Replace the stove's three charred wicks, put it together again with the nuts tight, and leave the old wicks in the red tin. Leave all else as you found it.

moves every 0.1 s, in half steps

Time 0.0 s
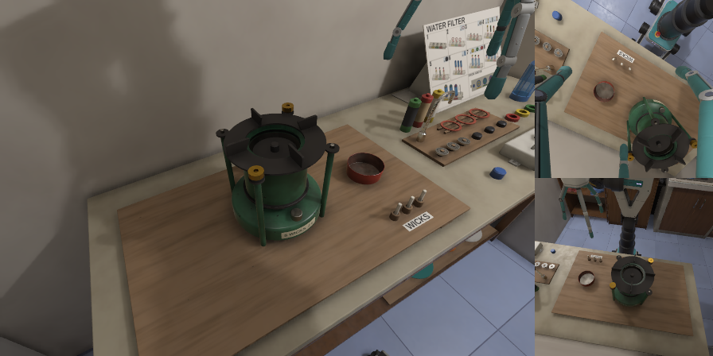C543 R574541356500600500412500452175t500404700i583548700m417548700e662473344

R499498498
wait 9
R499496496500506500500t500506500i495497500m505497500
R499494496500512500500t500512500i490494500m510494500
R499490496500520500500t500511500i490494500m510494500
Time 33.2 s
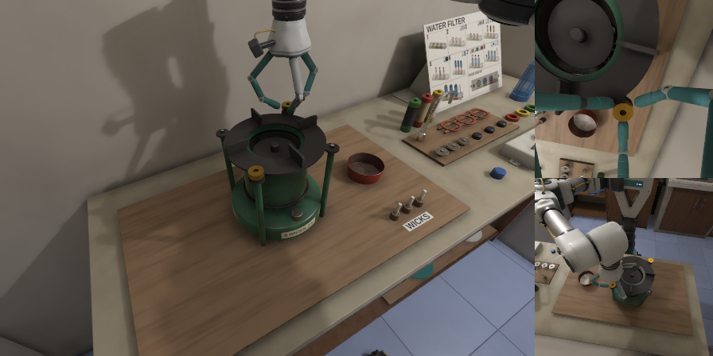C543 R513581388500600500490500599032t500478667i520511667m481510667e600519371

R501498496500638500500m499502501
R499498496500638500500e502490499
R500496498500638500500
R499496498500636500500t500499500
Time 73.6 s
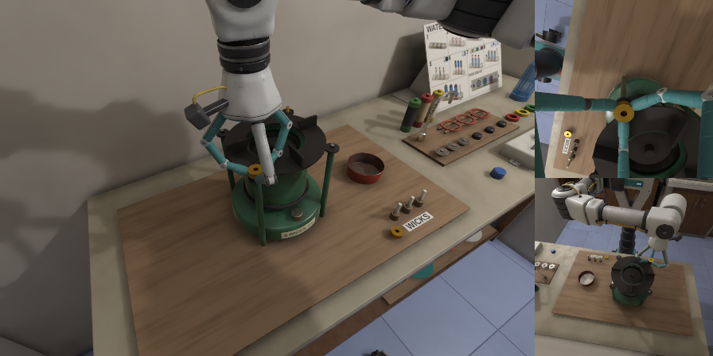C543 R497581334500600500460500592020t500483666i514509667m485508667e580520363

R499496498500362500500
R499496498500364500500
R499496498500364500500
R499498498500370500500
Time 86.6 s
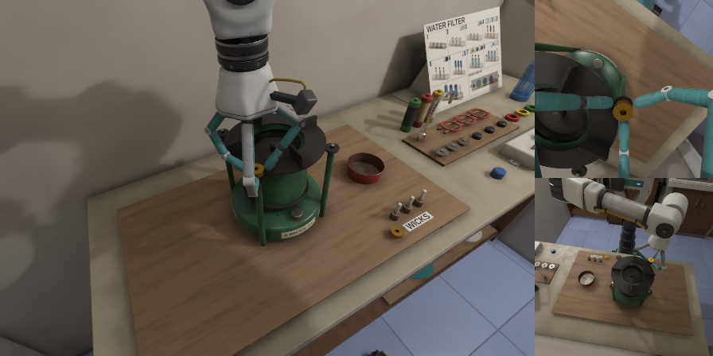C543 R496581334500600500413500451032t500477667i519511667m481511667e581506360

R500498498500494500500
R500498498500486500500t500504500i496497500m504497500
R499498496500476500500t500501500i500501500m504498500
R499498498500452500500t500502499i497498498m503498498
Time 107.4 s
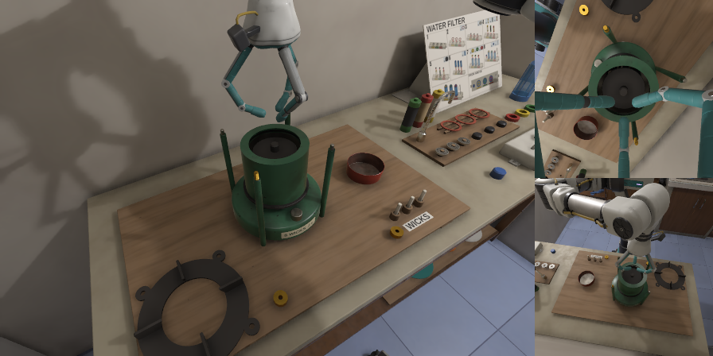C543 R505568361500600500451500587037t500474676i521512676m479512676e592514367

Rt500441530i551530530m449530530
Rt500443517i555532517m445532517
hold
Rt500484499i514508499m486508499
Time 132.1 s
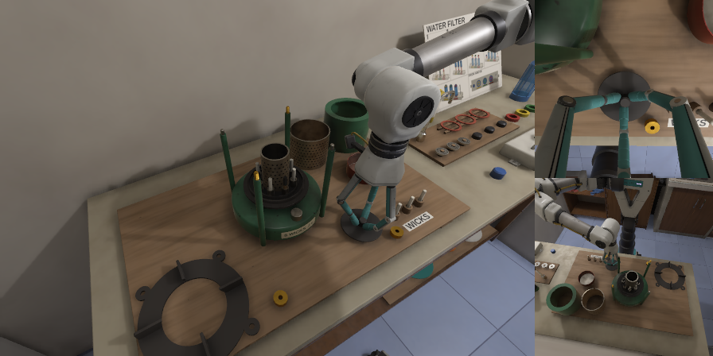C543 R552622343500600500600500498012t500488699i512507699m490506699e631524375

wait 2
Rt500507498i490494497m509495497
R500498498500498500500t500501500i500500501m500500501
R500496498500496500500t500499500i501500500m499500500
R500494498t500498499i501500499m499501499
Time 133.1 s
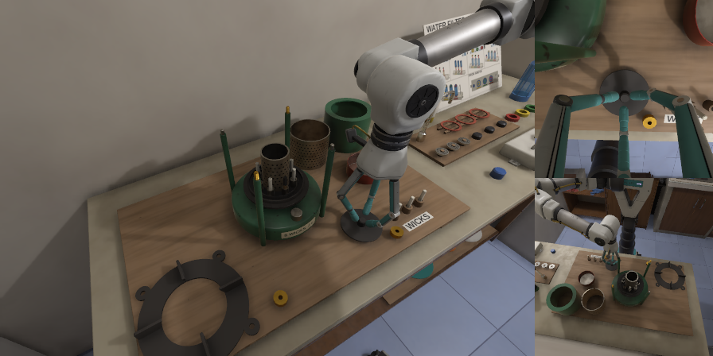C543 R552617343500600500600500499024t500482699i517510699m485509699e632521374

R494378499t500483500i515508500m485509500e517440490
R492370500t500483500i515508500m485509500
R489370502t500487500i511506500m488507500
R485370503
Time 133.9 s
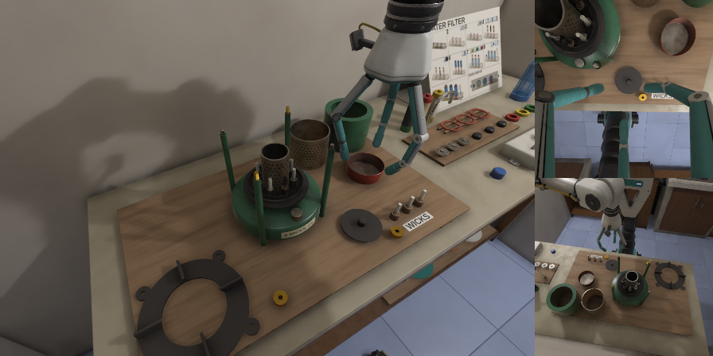C543 R546574345499600500600501498072t500458699i537521700m463521700e631501370

R404448533
R388478539
R382506540
R382524540502502500500
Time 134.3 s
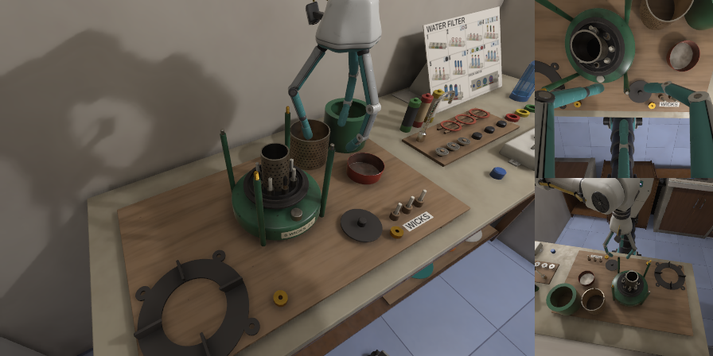C543 R528568352500600499600500498072t500458699i537521700m463521700e615499368

R386536539
R393540536
R413534529
R435526522
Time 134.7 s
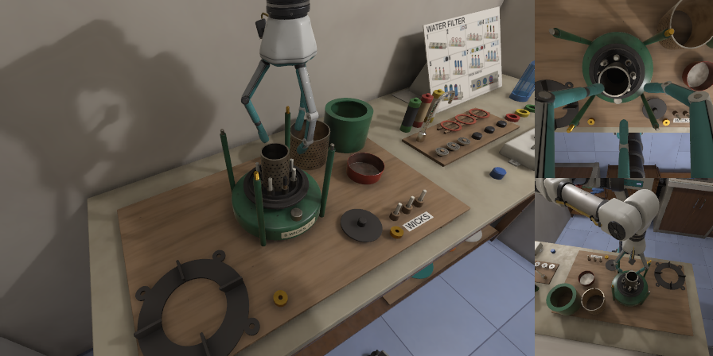C543 R509575359501600499600499498072t500458699i537521700m463521700e598504366

R465514510
hold
R496498499
hold
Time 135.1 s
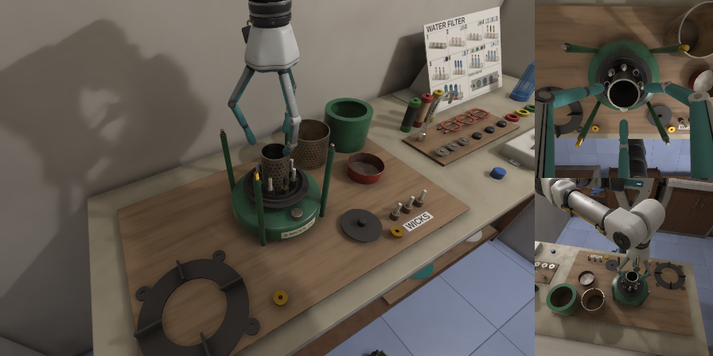C543 R505577360500600500600500498072t500458699i537521700m463521700e594505366

hold
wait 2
R499512498
R499528498
R499546498e501520506
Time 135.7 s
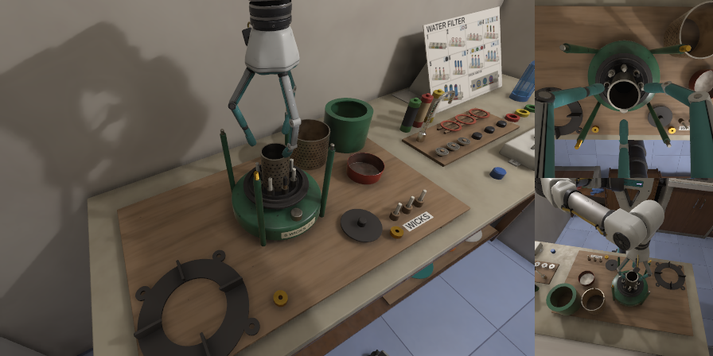C543 R505578361500600500600500498072t500458699i537521700m463521700e594506366

R499556496e497522505
R499554496
R499546496
R499528498
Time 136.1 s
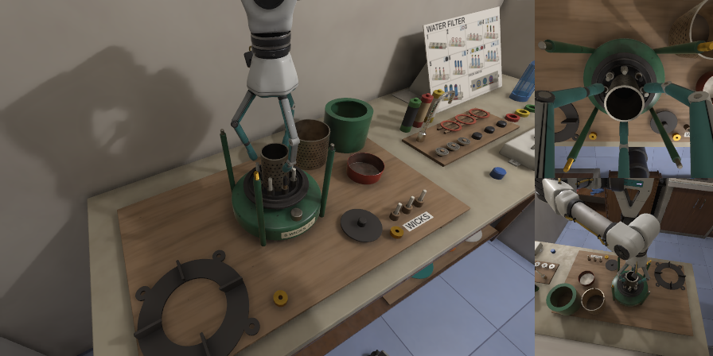C543 R505588360500600500600500498072t500458699i537521700m463521700e593509367

hold
hold
hold
Rt500503500i497499500m503499500
Rt500505500i496498500m504497500
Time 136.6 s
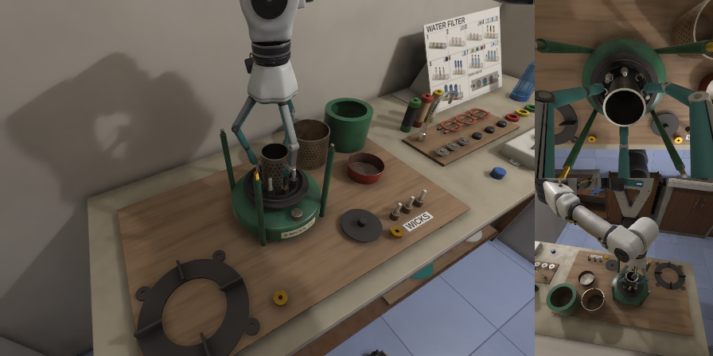C543 R505590361500600500600500498071t500458699i537521700m464521700e593510367

Ri496497500m504497500
Rt500505500i496497500m504497500
Rt500505500i496497500m505498500
Rt500505500i495498500m505498500
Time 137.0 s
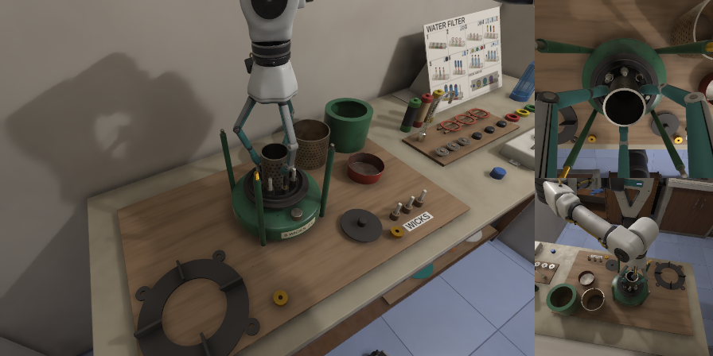C543 R505590361500600500600500498058t500465699i531518700m469518700e593510367

Rt500500501i499500500m501500500
Rt500505499i492496498m508495498
Rt500511497i485491496m515491496
Rt500516496i479488494m521488494
hold
Rt500514497
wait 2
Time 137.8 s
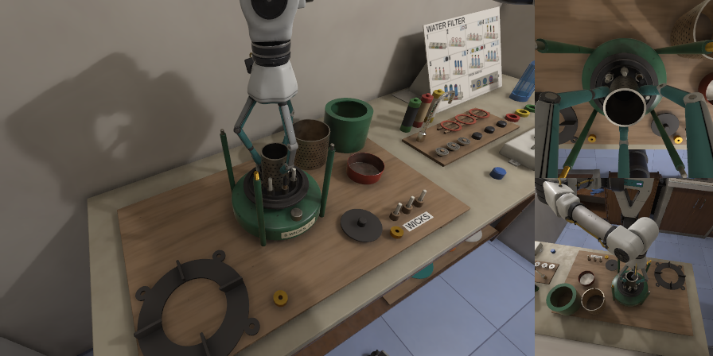C543 R505590361500600500600500498054t500468699i530517699m471517699e593510367

R501478496
R501454496
R501420496
R501394494
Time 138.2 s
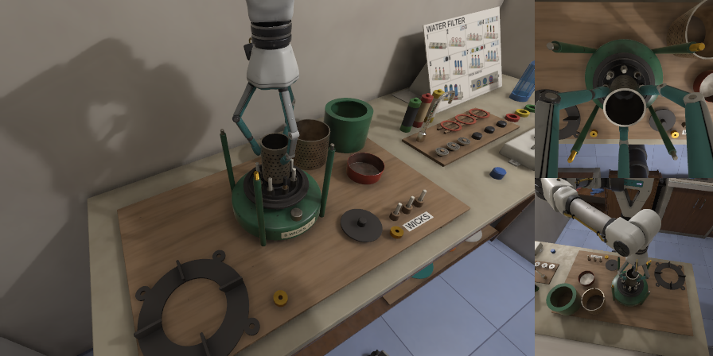C543 R505581361500600500600500497054t500468699i530517699m471517699e594507366

R509378481
R520376468
R535382449
R548394435
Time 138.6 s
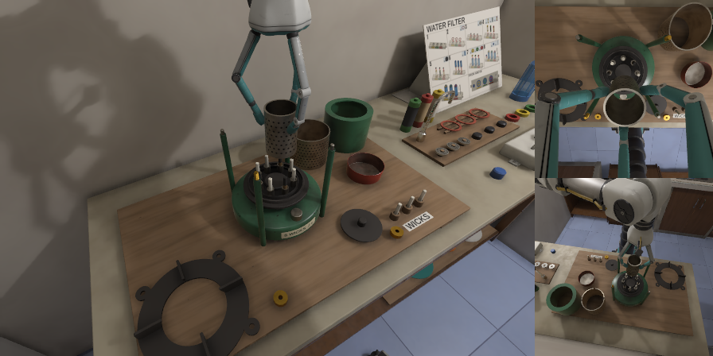C543 R509560355499600500600501497054t500468699i530517699m471517699e597498364

R558412419
R565436411e549454491
R570476406e549474499
R567518407e546492507
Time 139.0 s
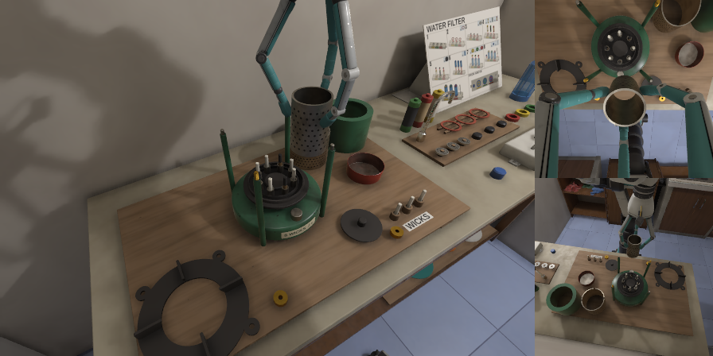C543 R520551340499600501600501498054t500468699i530517699m471517699e605489362

R557566423
R541598442
R531618456
R523622462
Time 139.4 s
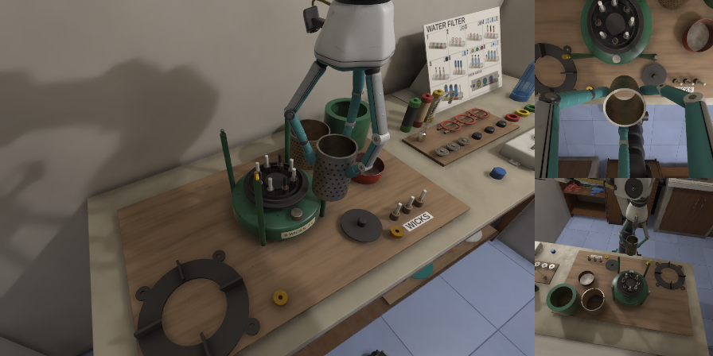C543 R528568330500600500600500497054t500468699i530517699m471517699e609494365

R522626466e499550520
R520626470
R519628474
R516626475
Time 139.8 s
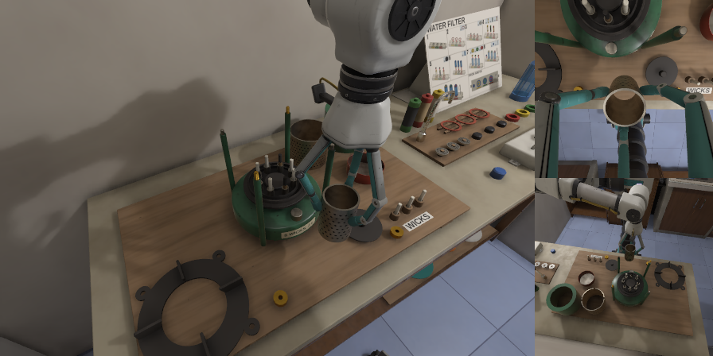C543 R531591326500600500600500497054t500468699i530517699m471517699e608503369

R510620482
R505606489
R501582494
R501554496
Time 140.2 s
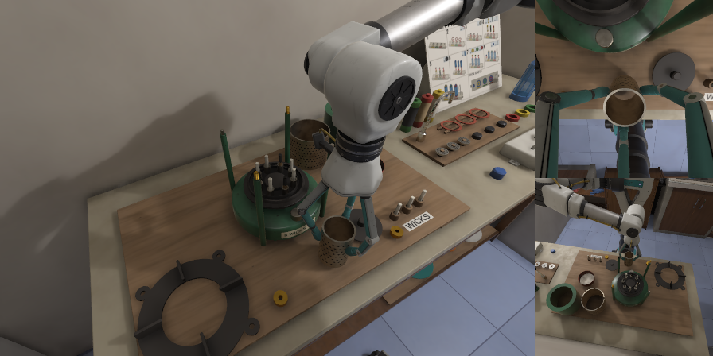C543 R533608324500600500600500497054t500468699i530517699m471517699e604513371

R501528496m520490495
hold
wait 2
Rt500510498i485491497m515492497
R499498498500498500500t500503499i495497499m505497499
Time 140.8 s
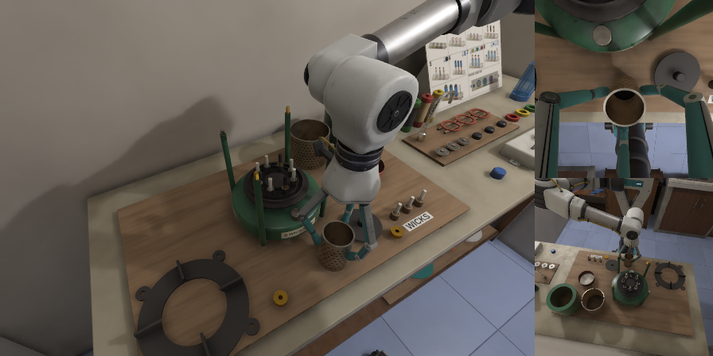C543 R533611324500600500600500498055t500467699i530517699m471517699e604515371

R499498498500496500500t500499500i501500500m499500500
R499496498t500499500i501501500m499501500
R499486498t500499500i501501500m499501500e506490499
R499472498t500498500i502501500m498501500e509480498
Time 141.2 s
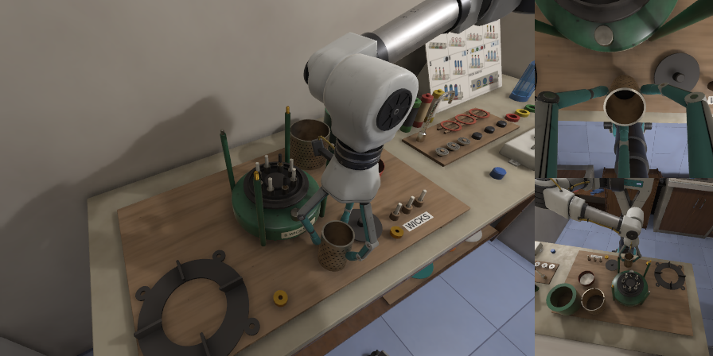C543 R533610324500600500600500499059t500465699i532518699m469518699e604515371

R499454498t500494500i504503500m495503500
R501444496500502500500t500494500
R500444498500504500500
R500454498
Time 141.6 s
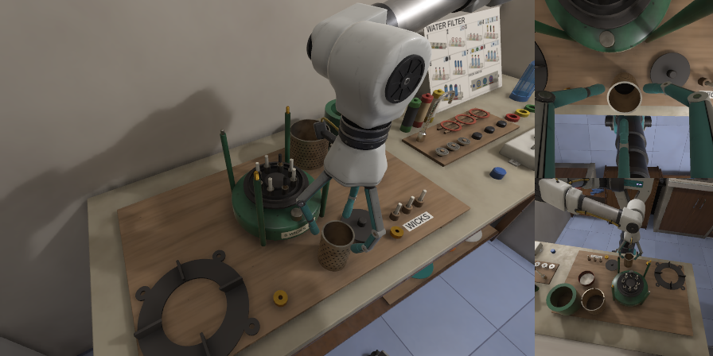C543 R533601324500600500600500498069t500459699i536521699m465521699e606510370

R499472498t500499501m499500500
hold
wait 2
Ri501500500
Rt500492502i507504502m493504502
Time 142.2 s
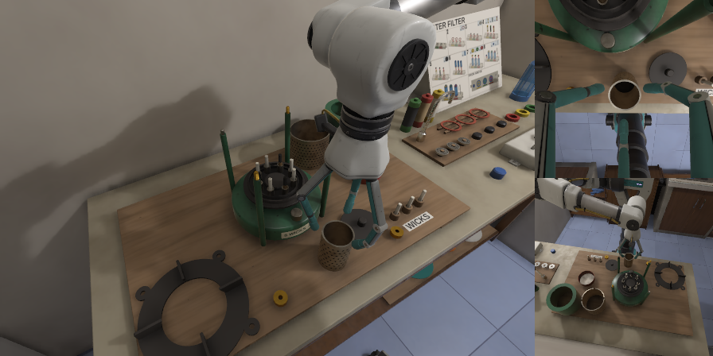C543 R533599324500600500600500498072t500458700i537521700m464521700e606508370

Rt500474504i522513504m478513504
Rt500460502i536521502m464521502
Rt500459497i536521497m463521497
Rt500474496i523513496
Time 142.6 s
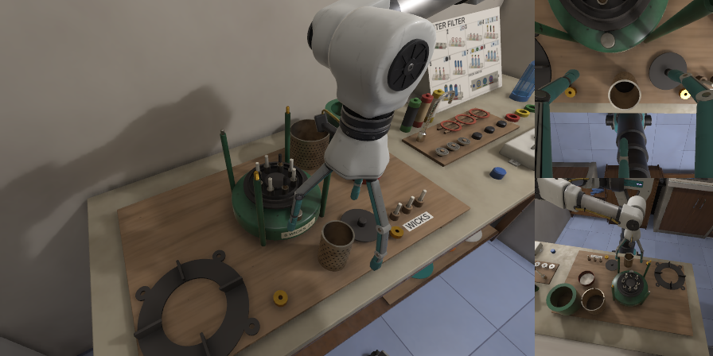C543 R533599324500600500600500498168t500409701i578545701m422545701e606508370

Rm490506497
hold
hold
R499492498500502500500t500503500i498499500m503498500
R496482499500504500500t500509500i493496500m508495500
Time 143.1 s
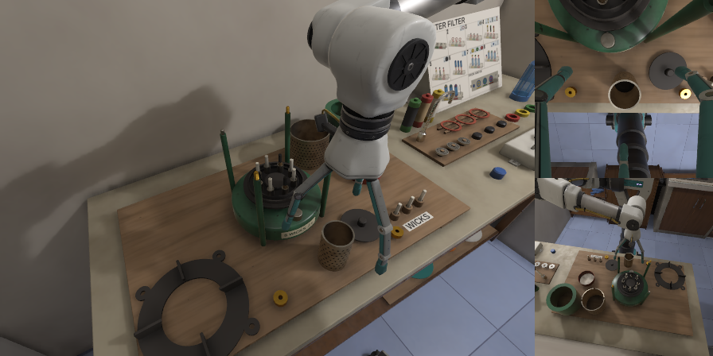C543 R533598324500600500600500497174t500406700i581547700m419546700e606508370

R493466502t500511500i490494500m511494500
R490454506500504500500t500511500i491495500m510494500
R488442507502504500500t500511500i491495500m510494500
R488432507502506500500t500510500i491495500m510494500
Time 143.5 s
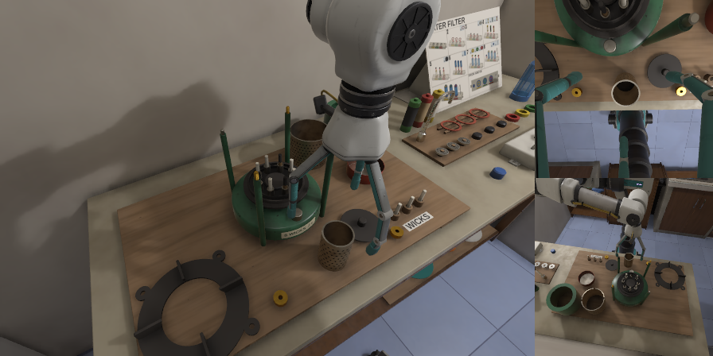C543 R531591326500600500600500494142t500422700i568539700m434538700e607505369

R486426509t500510500i491495500m510494500
R486422509500504498500t500510500i491495500m510494500
R483422510500504500500t500510500i491494500m510494500e505464487
R483424510500504500500t500510500i491494500m510494500
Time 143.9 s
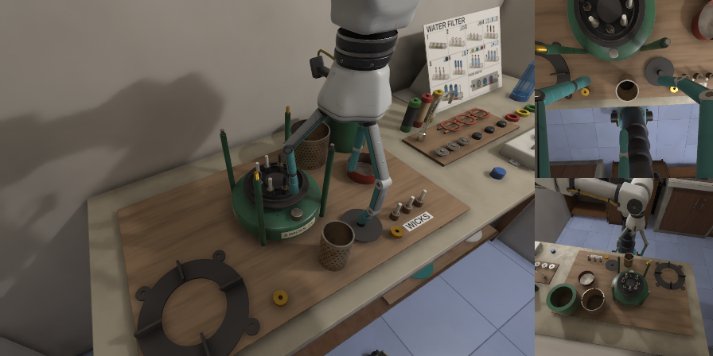C543 R528577328500600500600500492113t500436700i556532700m447530699e608499367

R478426513500504500500t500510500i490494500m511494500
R473434520500504500500t500511500i490495500m511494500
R460454531500504500500t500511500i490495500m511494500
R449476539500504500500t500511499i490494499m510494489
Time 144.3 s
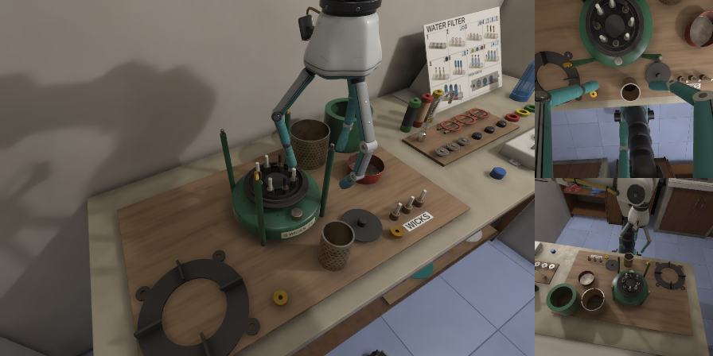C543 R523567332500600500599500489082t500451700i543525700m462522699e607495365

R442492546500504498500t500512492i490494492m510494479
R439498549500506498500t500512481i490494481m510494471
R439502549t500512472i490494471m509495481
R441502548502504500500t500511478i491495478m508495491
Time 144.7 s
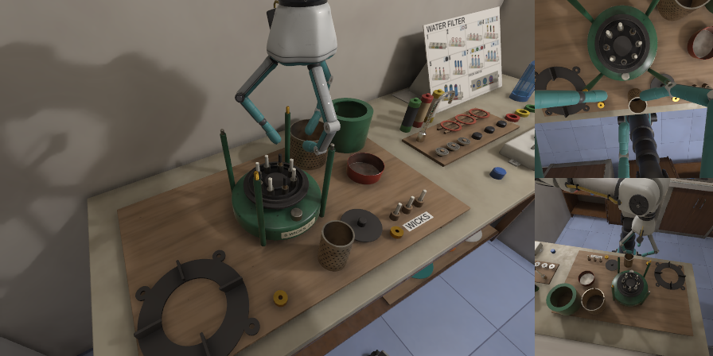C543 R513567341501600499599499487047t500469673i527515673m477513669e599496364

R441502548501504502500t500511489i491495489m508496498
R441502548501504502500t500510497i492495497
R441508548501504502500t500510499i490494499m505497499
R444518544502504500500t500505500i496498500m504497500
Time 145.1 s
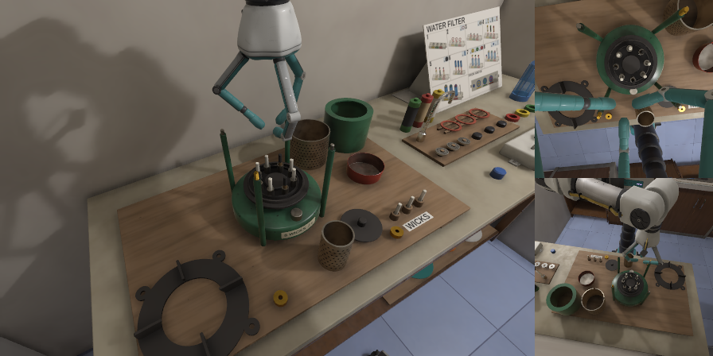C543 R503568350500600499599500484023t500482667i515509667m484509667e592499363

R449534539502504500500t500504500i496498500m504498500e461524493
R460550531502506500500t500502499i498499499m503499499e466528496
R473564520t500502500i498499500m501500500e479530501
R485570511502504500500t500502499i498499499m503498499e486538507
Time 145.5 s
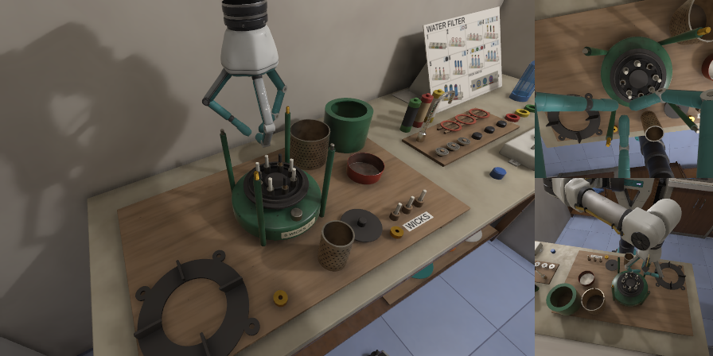C543 R496577355500600500598500481017t500485667i513508667m488508667e586503362

R493574503502504500500t500505497i494497497m506496497e495540511
R499572498500504500500t500500501i500500501m499500501e497536512
R499566496500504502500t500498502e500534510
R501558496500504500500m496502502
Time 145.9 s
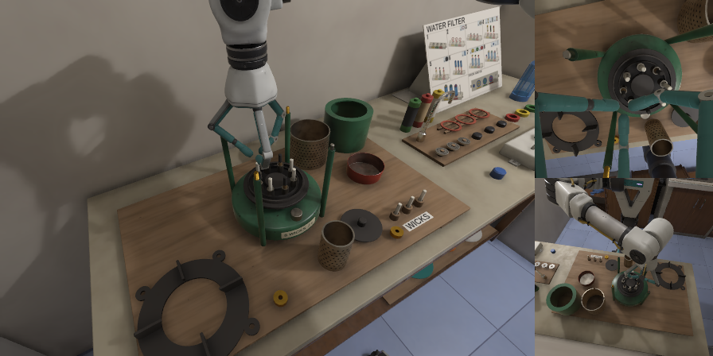C543 R496590356500600500598500479015t500486667i512507667m488507668e585509363

R499544498502506500500
R499532498
R499516498
hold
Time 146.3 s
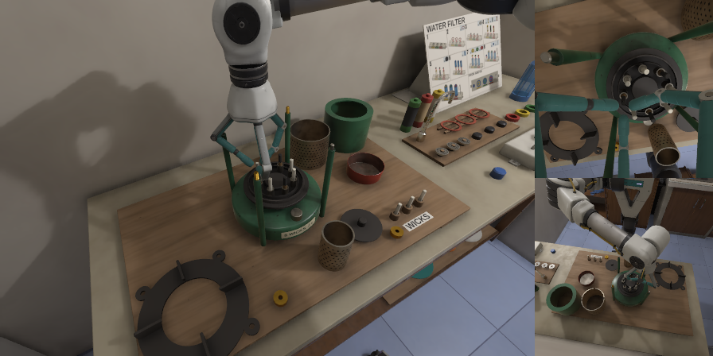C543 R496595356500600500597500477016t500485667i512507668m487507668e584512364

hold
hold
R499514496
R499528496
R499542496498500500500
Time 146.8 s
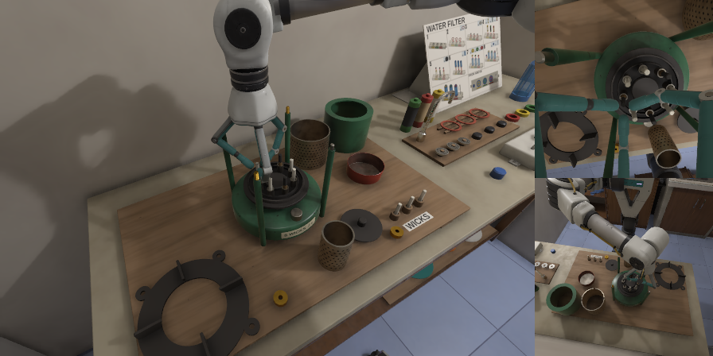C543 R496598356500600500597500477016t500485667i512507668m487507668e584514364

R499540496
R499528496
hold
hold
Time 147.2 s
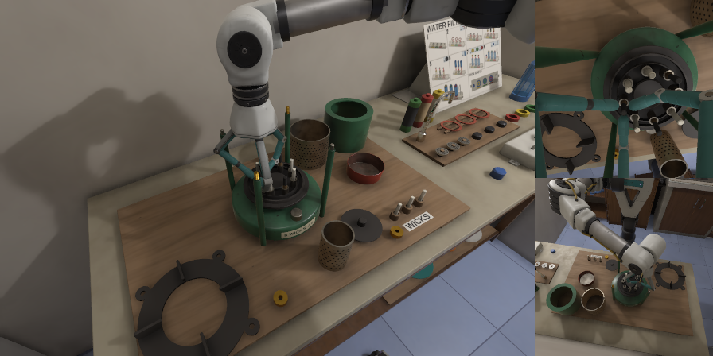C543 R496603355500600499597500477016t500485667i512507668m487507668e583517364

hold
Rt500503500i497498500m503499500
Rt500505500i496497500m505498500
Rt500505500i496497500m505497500
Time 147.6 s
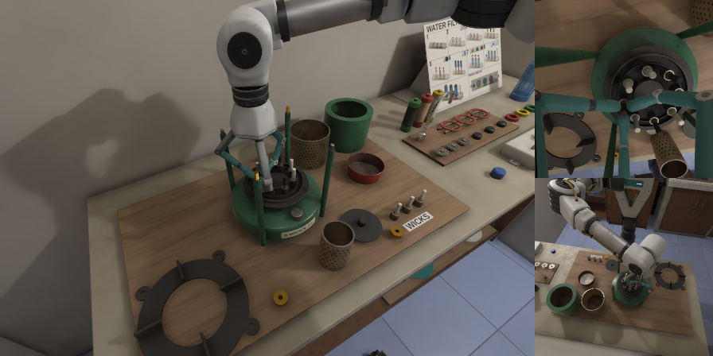C543 R496603355500600499597500477009t500489667i509505668m491506668e583517364

Rt500505500i495498500m504497500
Rt500502500i499500500m504497500
Ri499499499m501500499
Rt500504497i495496496m505497496
Rt500508495i490494494m508495494
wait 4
R499496496
hold
hold
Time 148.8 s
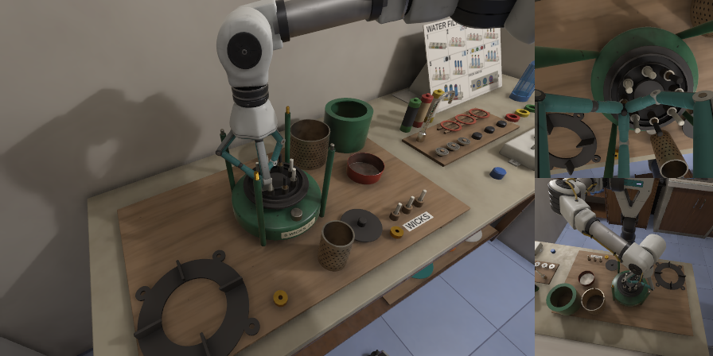C543 R496603355500600499597500477003t500492667i508504667m494504667e583517364

R499488496
R499482496
R499474498i490494494m508495495
R499470498t500508495i489493493m510495494
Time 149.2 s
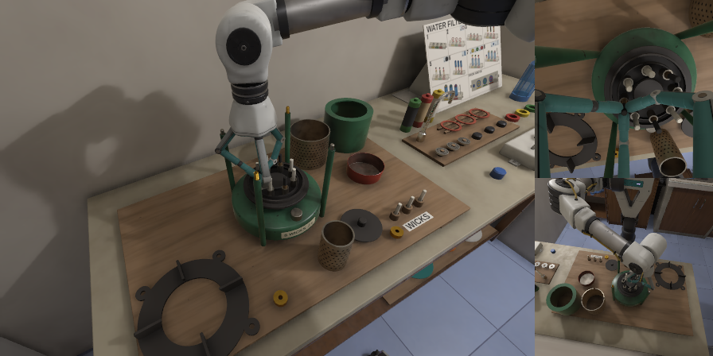C543 R496602355500600499597500477003t500492667i508504668m494504667e584516364

R500470498t500509494i488493492m511494493
R501470496t500510494i487492491m511494492
R499462496
R499462496
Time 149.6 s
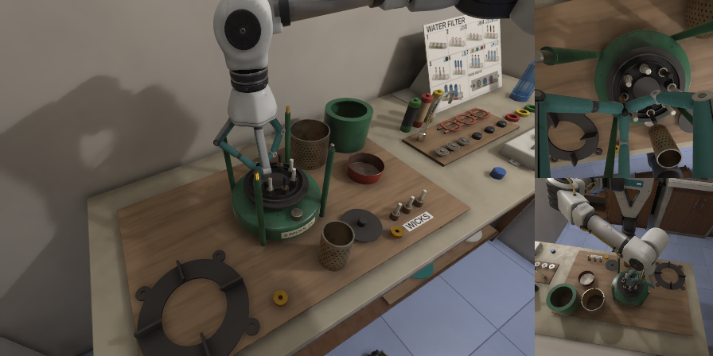C543 R496596355500600499597500477003t500493666i508504668m494504667e584514364

R499474498
R500492498
hold
R500504498t500507496i489493492m509494494
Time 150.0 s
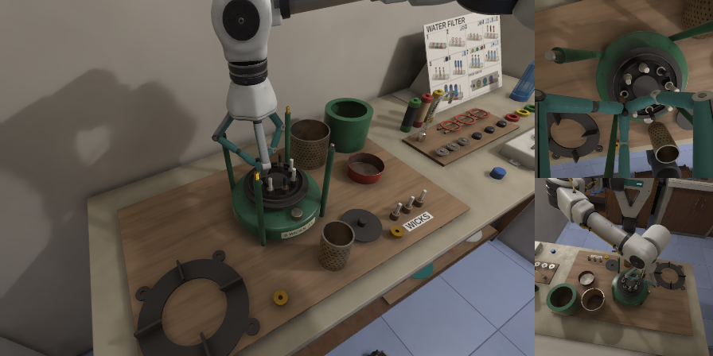C543 R496594355500600499597500477003t500493666i508504668m494504667e584512364

Rt500505497i491494494m508495495
R500498498
R502478499
R510458500
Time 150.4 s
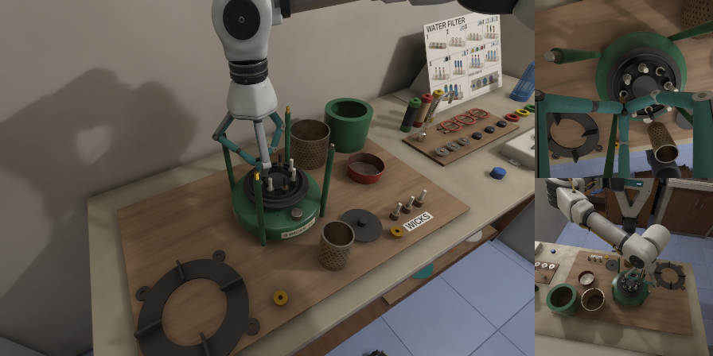C543 R496593356500600500597500477003t500492667i508504668m494504667e584512364

R537440511
R567434522
R596438535
R613448541e611470526
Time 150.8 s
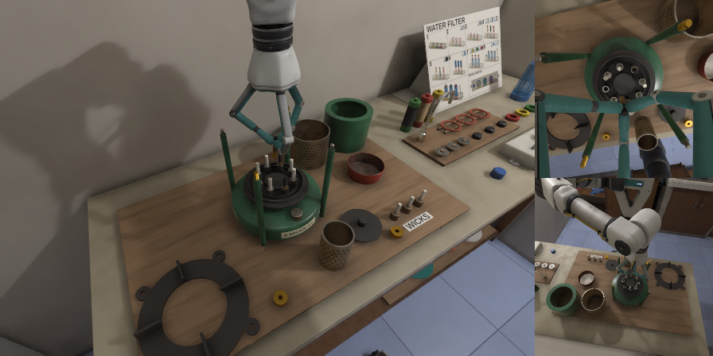C543 R508583360500600500597500477003t500492667i508504668m494504667e595507366

R619456543
R621464543
R618492540
R613524541
